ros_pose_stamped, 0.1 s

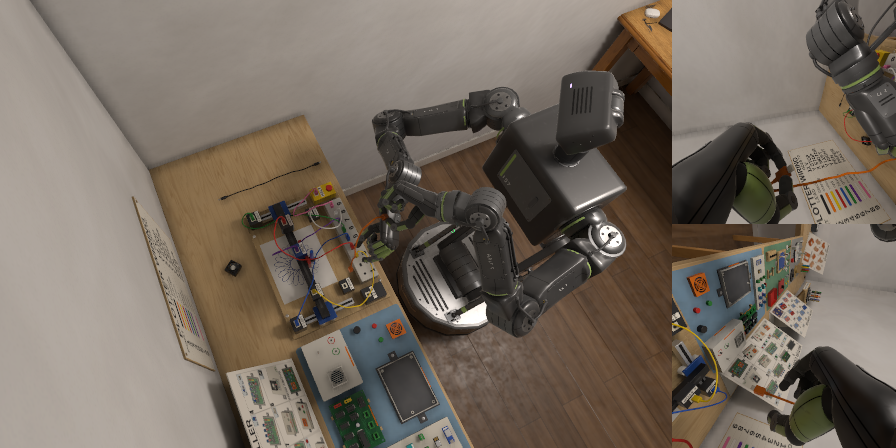R 562 -24 290, 84 -1 -54, 1 100 0, 15, tips 15 25 124, 16 68 125, 6 44 74, -10 41 66, -21 39 59. L 546 -11 515, 80 0 -61, 0 100 0, 2, tips 18 -34 107, 18 -57 108, 6 -45 63, -10 -43 56, -22 -41 51. Base. Camera 823 289 1424, -19 -33 -92, -91 42 3
right_pose: {position: {x: 0.5620, y: -0.0238, z: 0.2898}, orientation: {x: 0.003, y: 0.878, z: -0.004, w: 0.479}}
right_gripper: {position: 0.0155}
right_thumb: {thumb_x: 0.0152, thumb_y: 0.0253, thumb_z: 0.1239}
right_index: {index_x: 0.0156, index_y: 0.0680, index_z: 0.1251}
right_middle: {middle_x: 0.0063, middle_y: 0.0436, middle_z: 0.0743}
right_ring: {ring_x: -0.0096, ring_y: 0.0406, ring_z: 0.0657}
right_little: {little_x: -0.0210, little_y: 0.0387, little_z: 0.0592}
left_pose: {position: {x: 0.5458, y: -0.0115, z: 0.5146}, orientation: {x: -0.001, y: 0.896, z: -0.001, w: 0.444}}
left_gripper: {position: 0.0018}
left_thumb: {thumb_x: 0.0179, thumb_y: -0.0341, thumb_z: 0.1067}
left_index: {index_x: 0.0184, index_y: -0.0570, index_z: 0.1079}
left_middle: {middle_x: 0.0063, middle_y: -0.0448, middle_z: 0.0630}
left_ring: {ring_x: -0.0101, ring_y: -0.0427, ring_z: 0.0562}
left_little: {little_x: -0.0223, little_y: -0.0414, little_z: 0.0506}
base: {forward: 0.0000, left: 0.0000, turn_left: 0.000}

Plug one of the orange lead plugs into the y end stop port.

right_pose: {position: {x: 0.5616, y: -0.0234, z: 0.2885}, orientation: {x: 0.003, y: 0.882, z: -0.004, w: 0.471}}
right_gripper: {position: 0.0157}
right_thumb: {thumb_x: 0.0153, thumb_y: 0.0267, thumb_z: 0.1239}
right_index: {index_x: 0.0155, index_y: 0.0666, index_z: 0.1251}
right_middle: {middle_x: 0.0063, middle_y: 0.0436, middle_z: 0.0744}
right_ring: {ring_x: -0.0097, ring_y: 0.0406, ring_z: 0.0658}
right_little: {little_x: -0.0207, little_y: 0.0387, little_z: 0.0592}
left_pose: {position: {x: 0.5458, y: -0.0113, z: 0.5147}, orientation: {x: -0.001, y: 0.896, z: -0.001, w: 0.444}}
left_gripper: {position: 0.0004}
left_thumb: {thumb_x: 0.0180, thumb_y: -0.0401, thumb_z: 0.1037}
left_index: {index_x: 0.0202, index_y: -0.0503, index_z: 0.1039}
left_middle: {middle_x: 0.0062, middle_y: -0.0450, middle_z: 0.0634}
left_ring: {ring_x: -0.0103, ring_y: -0.0425, ring_z: 0.0564}
left_little: {little_x: -0.0220, little_y: -0.0415, little_z: 0.0505}
base: {forward: 0.0002, left: 0.0000, turn_left: 0.000}
